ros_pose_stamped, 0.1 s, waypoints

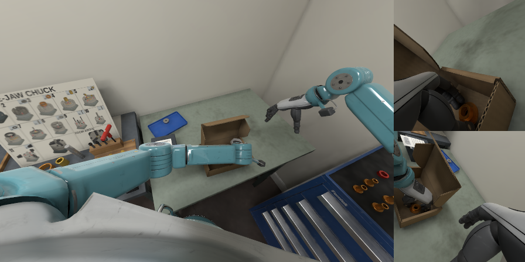R 542 -229 214, -12 -18 -98, 56 80 -21, 96, tips 15 -10 124, 21 104 125, 4 103 125. L 473 -84 21, 0 0 -100, -100 -8 0, 36, tips 14 -20 124, 21 -73 126, 4 -70 125. Base. Head 14 52. Camera 122 18 616, 60 15 -79, 24 -97 0
right_pose: {position: {x: 0.5421, y: -0.2289, z: 0.2139}, orientation: {x: -0.298, y: -0.949, z: 0.103, w: 0.033}}
right_gripper: {position: 0.0960}
right_thumb: {thumb_x: 0.0154, thumb_y: -0.0102, thumb_z: 0.1237}
right_index: {index_x: 0.0212, index_y: 0.1036, index_z: 0.1250}
right_middle: {middle_x: 0.0038, middle_y: 0.1033, middle_z: 0.1254}
left_pose: {position: {x: 0.4735, y: -0.0844, z: 0.0210}, orientation: {x: 0.735, y: -0.678, z: 0.000, w: 0.000}}
left_gripper: {position: 0.0361}
left_thumb: {thumb_x: 0.0144, thumb_y: -0.0204, thumb_z: 0.1242}
left_index: {index_x: 0.0208, index_y: -0.0734, index_z: 0.1256}
left_middle: {middle_x: 0.0043, middle_y: -0.0695, middle_z: 0.1249}
base: {forward: 0.0000, left: 0.0000, turn_left: 0.000}
head: {pan: 0.245, tilt: 0.908}

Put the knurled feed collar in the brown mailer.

right_pose: {position: {x: 0.5415, y: -0.2292, z: 0.2138}, orientation: {x: -0.298, y: -0.949, z: 0.103, w: 0.032}}
right_gripper: {position: 0.0959}
right_thumb: {thumb_x: 0.0156, thumb_y: -0.0103, thumb_z: 0.1237}
right_index: {index_x: 0.0211, index_y: 0.1041, index_z: 0.1247}
right_middle: {middle_x: 0.0038, middle_y: 0.1036, middle_z: 0.1254}
left_pose: {position: {x: 0.4675, y: -0.0844, z: 0.0668}, orientation: {x: 0.735, y: -0.678, z: 0.000, w: 0.001}}
left_gripper: {position: 0.0371}
left_thumb: {thumb_x: 0.0146, thumb_y: -0.0191, thumb_z: 0.1242}
left_index: {index_x: 0.0208, index_y: -0.0730, index_z: 0.1256}
left_middle: {middle_x: 0.0044, middle_y: -0.0716, middle_z: 0.1250}
base: {forward: -0.0002, left: -0.0002, turn_left: 0.000}
head: {pan: 0.243, tilt: 0.908}
